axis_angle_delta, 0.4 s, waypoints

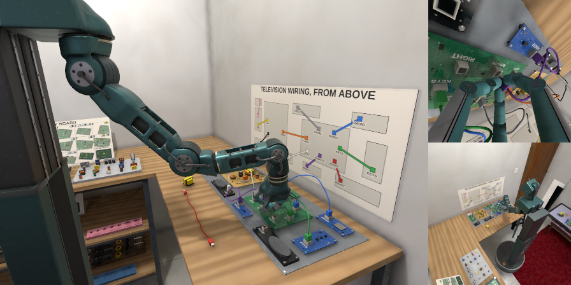R 604 -69 851, 6 62 -78, -15 78 61, 7, tips 0 -5 151, 13 8 152, -13 7 151. Base. Camera 237 -706 1294, 27 92 -28, 96 -29 -5

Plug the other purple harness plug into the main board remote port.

position: 0.0 0.0 -0.7; rotation: -0.61 -0.71 -0.34 0.8; gripper: 1.9; thumb: 0.0 0.0 0.0; index: -3.5 -1.9 -2.9; middle: 3.5 -1.9 -2.9
base: 0.0 0.0 0.0
